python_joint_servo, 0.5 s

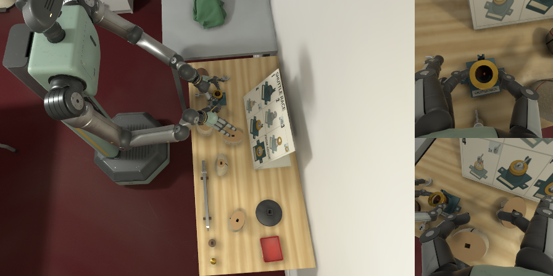R joints 16 5 1 96 -55 -61 120, 658 -135 149, 61 32 -73, 47 -88 1, 46, tips 0 -33 129, 23 100 131, 0 31 130, -23 100 131. L joints 24 16 -45 89 -11 -60 137, 642 38 66, 62 -14 -77, -22 -98 0, 46, tips 0 33 144, 23 -79 145, 0 -31 146, -23 -79 145. Torso joints 798. Base. Camera 612 -772 1548, -2 35 -94, 100 -4 -4
right.servo_j([0.283, 0.086, 0.021, 1.680, -0.953, -1.058, 2.094])
right.gripper.move(0.046)
right.move_thumb(0.000, -0.033, 0.129)
right.move_index(0.023, 0.100, 0.131)
right.move_middle(0.000, 0.031, 0.130)
right.move_ring(-0.023, 0.100, 0.131)
left.servo_j([0.410, 0.278, -0.779, 1.549, -0.185, -1.054, 2.383])
left.gripper.move(0.046)
left.move_thumb(0.000, 0.033, 0.144)
left.move_index(0.023, -0.079, 0.145)
left.move_middle(0.000, -0.031, 0.146)
left.move_ring(-0.023, -0.079, 0.145)
torso.move(0.798)
base.move(0.000, 0.000, 0.000)

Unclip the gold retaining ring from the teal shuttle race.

right.move_index(0.023, 0.104, 0.129)
right.move_ring(-0.023, 0.104, 0.129)
left.servo_j([0.410, 0.276, -0.772, 1.553, -0.191, -1.060, 2.382])
left.gripper.move(0.031)
left.move_thumb(0.000, -0.001, 0.132)
left.move_index(0.023, -0.078, 0.145)
left.move_middle(0.000, 0.016, 0.123)
left.move_ring(-0.023, -0.078, 0.145)
